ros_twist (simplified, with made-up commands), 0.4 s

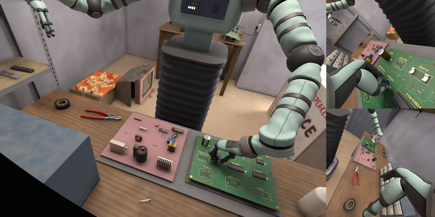R 396 -500 322, 0 0 -100, 51 86 0, 81, tips 13 -10 103, 18 89 104, 3 90 105. L 481 210 46, 0 0 -100, 19 98 0, 9, tips 13 -27 104, 14 -51 106, 2 -48 103. Camera 888 86 525, -76 -18 -62, -32 94 11

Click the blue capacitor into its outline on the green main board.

right_twist: {linear: {x: 0.005, y: 0.000, z: -0.001}, angular: {x: 0.00, y: 0.00, z: 0.00}}
right_gripper: {position: 0.081}
right_thumb: {thumb_x: 0.000, thumb_y: 0.000, thumb_z: 0.000}
right_index: {index_x: 0.000, index_y: 0.000, index_z: 0.000}
right_middle: {middle_x: 0.000, middle_y: 0.000, middle_z: 0.000}
left_twist: {linear: {x: 0.005, y: 0.000, z: 0.026}, angular: {x: 0.00, y: 0.00, z: 0.00}}
left_gripper: {position: 0.000}
left_thumb: {thumb_x: 0.000, thumb_y: 0.000, thumb_z: 0.000}
left_index: {index_x: 0.000, index_y: 0.000, index_z: 0.000}
left_middle: {middle_x: 0.000, middle_y: 0.000, middle_z: 0.000}
